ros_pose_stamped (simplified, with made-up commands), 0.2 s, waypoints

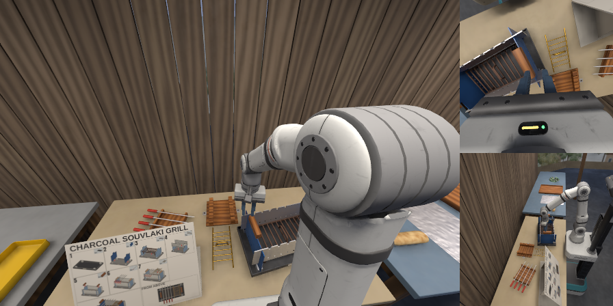R 396 34 269, -12 2 -99, 21 98 0, 24. Base. Camera 13 142 800, 84 -8 -54, -9 -100 0
pose: {position: {x: 0.3956, y: 0.0342, z: 0.2691}, orientation: {x: -0.104, y: -0.993, z: -0.006, w: 0.062}}
gripper: {position: 0.0242}
base: {forward: 0.0000, left: 0.0000, turn_left: 0.000}

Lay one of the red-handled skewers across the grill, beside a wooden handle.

pose: {position: {x: 0.4196, y: 0.0699, z: 0.2739}, orientation: {x: -0.246, y: -0.968, z: -0.010, w: 0.052}}
